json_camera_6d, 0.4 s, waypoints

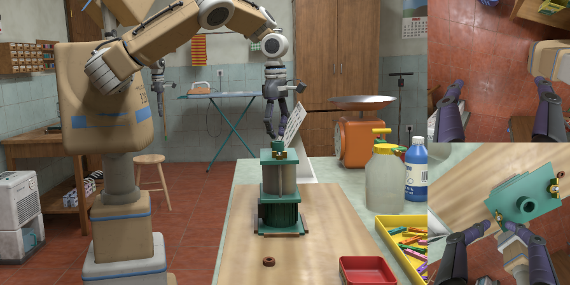R 176 -28 1194, 5 98 19, -62 18 -77, 25, tips 0 -23 146, 0 19 146. L -258 -147 2072, 5 98 19, 15 18 -97, 126, tips 0 75 146, 0 -74 147. Base. Camera 470, -5 -98 -19
{"right": {"position": [0.176, -0.028, 1.194], "rotation": [0.786, 0.077, -0.613, -0.616, 0.182, -0.767], "gripper": 0.025, "thumb": [0.000, -0.023, 0.146], "index": [0.000, 0.019, 0.146]}, "left": {"position": [-0.258, -0.147, 2.072], "rotation": [0.987, -0.075, 0.142, 0.154, 0.180, -0.972], "gripper": 0.126, "thumb": [0.000, 0.075, 0.146], "index": [0.000, -0.074, 0.147]}, "base": [0.000, 0.000, 0.000]}

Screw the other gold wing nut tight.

{"right": {"position": [0.178, 0.001, 1.199], "rotation": [0.733, 0.091, -0.674, -0.679, 0.174, -0.714], "gripper": 0.019, "thumb": [0.000, -0.020, 0.146], "index": [0.000, 0.015, 0.147]}, "left": {"position": [-0.258, -0.147, 2.072], "rotation": [0.987, -0.075, 0.142, 0.154, 0.180, -0.972], "gripper": 0.126, "thumb": [0.000, 0.075, 0.146], "index": [0.000, -0.074, 0.147]}, "base": [0.000, 0.000, 0.000]}
